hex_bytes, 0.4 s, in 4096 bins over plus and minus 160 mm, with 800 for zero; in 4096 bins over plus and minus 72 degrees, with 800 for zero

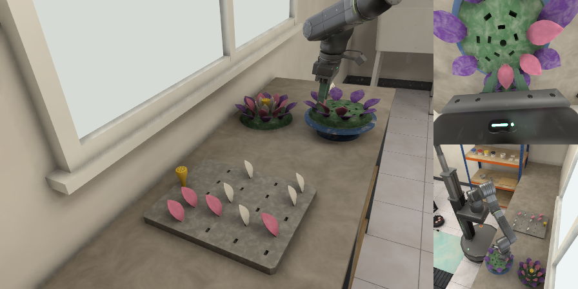R 308 437 1007, -9 99 5, -50 0 -87, 35. Base. Camera 547, -4 50 87, 100 8 0

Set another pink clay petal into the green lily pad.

8067FB8068008008008C0800800800
